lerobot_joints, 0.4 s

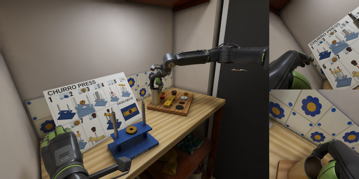R joints 88 47 -90 91 55 -71 67, 603 -264 123, 1 0 -100, 96 -28 1, 46, tips 15 15 124, 25 77 125, 7 76 125, -10 41 58, -21 40 52. L joints -1 15 23 120 54 -43 -30, 511 318 131, 76 -14 -64, -63 11 -77, 96, tips 15 12 123, 21 -106 124, 4 -106 125, -13 -107 122, -28 -104 102. Torso joints 397. Base. Camera 143 383 407, 68 -66 -32, -72 -69 -9
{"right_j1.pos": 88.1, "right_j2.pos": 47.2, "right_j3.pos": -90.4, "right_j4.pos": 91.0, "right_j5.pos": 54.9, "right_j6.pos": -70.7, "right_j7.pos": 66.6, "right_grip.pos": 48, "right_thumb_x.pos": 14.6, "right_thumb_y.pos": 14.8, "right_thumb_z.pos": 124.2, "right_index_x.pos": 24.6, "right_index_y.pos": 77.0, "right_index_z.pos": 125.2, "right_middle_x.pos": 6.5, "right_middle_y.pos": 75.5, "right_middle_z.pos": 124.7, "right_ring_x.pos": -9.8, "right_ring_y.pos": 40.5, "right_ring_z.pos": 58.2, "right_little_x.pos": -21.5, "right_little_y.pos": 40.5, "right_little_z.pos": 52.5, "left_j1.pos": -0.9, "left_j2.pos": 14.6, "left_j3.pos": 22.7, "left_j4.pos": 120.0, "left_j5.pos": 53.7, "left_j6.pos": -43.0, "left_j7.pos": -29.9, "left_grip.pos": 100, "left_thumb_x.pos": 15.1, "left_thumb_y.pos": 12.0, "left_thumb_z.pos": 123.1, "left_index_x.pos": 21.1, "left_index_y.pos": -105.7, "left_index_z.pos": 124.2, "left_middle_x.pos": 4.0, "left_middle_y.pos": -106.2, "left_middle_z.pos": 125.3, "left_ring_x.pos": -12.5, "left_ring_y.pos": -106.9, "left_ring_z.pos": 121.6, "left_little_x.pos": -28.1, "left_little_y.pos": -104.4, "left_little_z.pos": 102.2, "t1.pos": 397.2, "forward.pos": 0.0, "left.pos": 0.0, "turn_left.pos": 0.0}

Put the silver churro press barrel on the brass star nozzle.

{"right_j1.pos": 90.7, "right_j2.pos": 45.6, "right_j3.pos": -88.7, "right_j4.pos": 91.3, "right_j5.pos": 56.8, "right_j6.pos": -74.6, "right_j7.pos": 66.2, "right_grip.pos": 33, "right_thumb_x.pos": 16.8, "right_thumb_y.pos": 40.8, "right_thumb_z.pos": 119.0, "right_index_x.pos": 22.7, "right_index_y.pos": 61.5, "right_index_z.pos": 122.2, "right_middle_x.pos": 6.3, "right_middle_y.pos": 65.2, "right_middle_z.pos": 122.2, "right_ring_x.pos": -9.8, "right_ring_y.pos": 40.9, "right_ring_z.pos": 57.2, "right_little_x.pos": -21.2, "right_little_y.pos": 40.8, "right_little_z.pos": 52.1, "left_j1.pos": -1.0, "left_j2.pos": 14.6, "left_j3.pos": 22.7, "left_j4.pos": 120.0, "left_j5.pos": 53.8, "left_j6.pos": -42.9, "left_j7.pos": -29.9, "left_grip.pos": 100, "left_thumb_x.pos": 15.1, "left_thumb_y.pos": 12.0, "left_thumb_z.pos": 123.1, "left_index_x.pos": 21.1, "left_index_y.pos": -105.7, "left_index_z.pos": 124.2, "left_middle_x.pos": 4.0, "left_middle_y.pos": -106.2, "left_middle_z.pos": 125.3, "left_ring_x.pos": -12.5, "left_ring_y.pos": -106.9, "left_ring_z.pos": 121.5, "left_little_x.pos": -28.1, "left_little_y.pos": -104.4, "left_little_z.pos": 102.2, "t1.pos": 397.2, "forward.pos": 0.0, "left.pos": -0.1, "turn_left.pos": 0.0}
